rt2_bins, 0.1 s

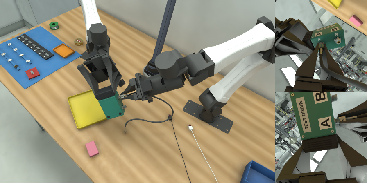R 322 -1 199, 79 61 3, -58 72 39, 60. L 289 49 187, 57 -73 -38, 52 67 -53, 12. Camera 621 315 719, -54 -35 -77, -56 83 2

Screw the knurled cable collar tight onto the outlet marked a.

0 128 128 128 128 128 128 86 128 128 128 156 96 108 228
